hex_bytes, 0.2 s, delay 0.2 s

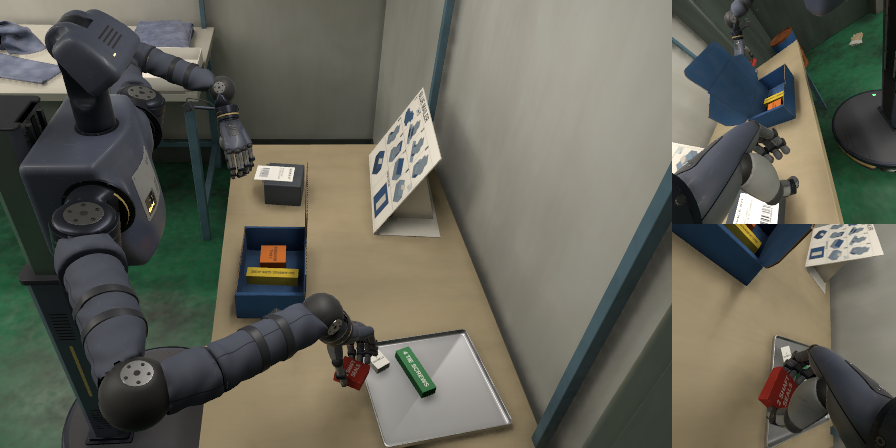R 66 896 657, 19 94 -27, 34 20 92, 50, tips 16 14 124, 20 79 125, 4 79 126, -13 77 121, -27 89 109. L -254 864 1298, 0 100 0, -41 0 91, 34, tips 15 -23 124, 21 -72 125, 4 -71 125, -12 -72 122, -28 -74 109. Base. Camera 1780, 3 63 78, 100 -4 0

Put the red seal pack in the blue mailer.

A5B76D70A9C68A69C8A1F800800800800800800800800800800800800800800800800800800800800800A51800800800800800800800800800800800800800800800800800800
